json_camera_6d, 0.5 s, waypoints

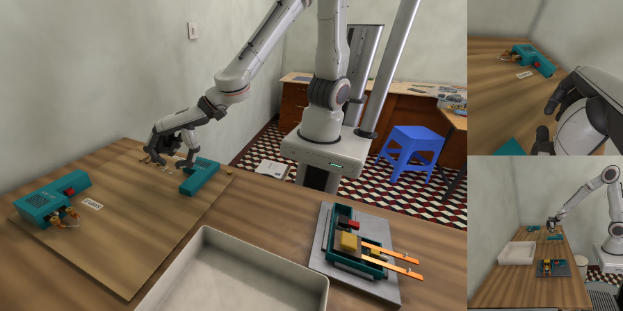R -182 33 638, -19 90 40, -98 -18 -6, 10, tips 24 44 155, 25 89 157, 9 61 105, -14 57 94, -31 56 84. Base. Camera 433, 0 -86 -51
{"arm": {"position": [-0.182, 0.033, 0.638], "rotation": [-0.021, 0.404, -0.914, -0.982, -0.181, -0.057], "gripper": 0.010, "thumb": [0.024, 0.044, 0.155], "index": [0.025, 0.089, 0.157], "middle": [0.009, 0.061, 0.105], "ring": [-0.014, 0.057, 0.094], "little": [-0.031, 0.056, 0.084]}, "base": [0.000, 0.000, 0.000]}

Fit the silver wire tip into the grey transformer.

{"arm": {"position": [-0.241, 0.017, 0.742], "rotation": [0.040, 0.469, -0.882, -0.998, -0.029, -0.061], "gripper": 0.010, "thumb": [0.025, 0.044, 0.155], "index": [0.024, 0.090, 0.157], "middle": [0.009, 0.061, 0.105], "ring": [-0.014, 0.057, 0.094], "little": [-0.030, 0.056, 0.084]}, "base": [0.000, 0.000, 0.000]}
